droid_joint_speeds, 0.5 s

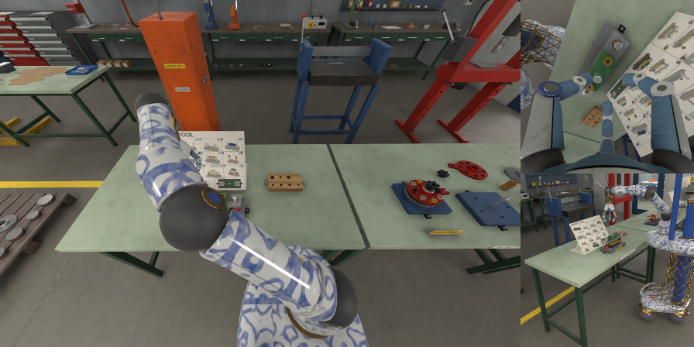R joints -80 47 -62 65 40 89 22, 415 414 1130, 0 0 -100, 100 8 0, 51, tips 0 -33 147, 29 17 147, -29 17 147. Torso joints 583. Base. Head 0 50. Camera 17 151 1603, 65 0 -76, 0 -100 0

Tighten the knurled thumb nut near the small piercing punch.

done
